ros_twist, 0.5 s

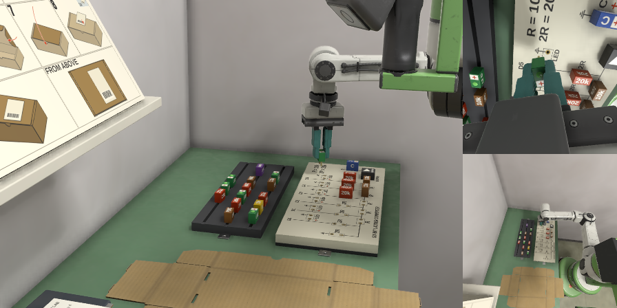R 613 -427 63, 0 -1 -100, -94 -34 0, 15. Base. Camera 439 1061 530, 25 -92 -30, -96 -26 0

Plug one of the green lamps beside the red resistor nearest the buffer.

twist: {linear: {x: -0.022, y: 0.008, z: -0.032}, angular: {x: 0.01, y: -0.01, z: -0.56}}
gripper: {position: 0.000}
cmd_vel: {linear: {x: 0.000, y: 0.000}, angular: {z: 0.000}}
